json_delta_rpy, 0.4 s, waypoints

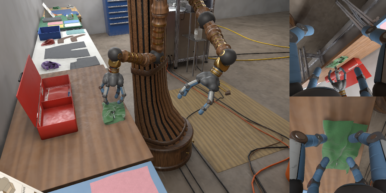R -81 -603 920, -12 -13 -98, 99 4 -12, 80, tips 0 -50 179, 50 0 179, 0 50 179, -50 0 179. L 406 -546 991, -44 -40 -81, 70 -72 -2, 160, tips 0 89 179, 90 0 179, 0 -90 179, -90 0 179. Base. Camera 643 -1505 1599, -41 76 -51, 89 46 -3

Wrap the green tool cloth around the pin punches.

{"right": {"position": {"x": -3.3, "y": -4.3, "z": 5.9}, "rotation": {"roll": 1.0, "pitch": -0.5, "yaw": 0.0}, "grip": 0.49, "thumb": {"thumb_x": 0.0, "thumb_y": -8.9, "thumb_z": 0.0}, "index": {"index_x": 9.0, "index_y": 0.0, "index_z": 0.0}, "middle": {"middle_x": 0.0, "middle_y": 8.5, "middle_z": 0.0}, "ring": {"ring_x": -9.7, "ring_y": 0.0, "ring_z": 0.0}}, "left": {"position": {"x": -0.1, "y": 0.0, "z": 0.0}, "thumb": {"thumb_x": 0.0, "thumb_y": 0.2, "thumb_z": 0.0}, "index": {"index_x": 0.6, "index_y": 0.0, "index_z": -0.6}, "middle": {"middle_x": 0.0, "middle_y": 0.5, "middle_z": -0.3}, "ring": {"ring_x": -0.1, "ring_y": 0.0, "ring_z": -0.6}}}
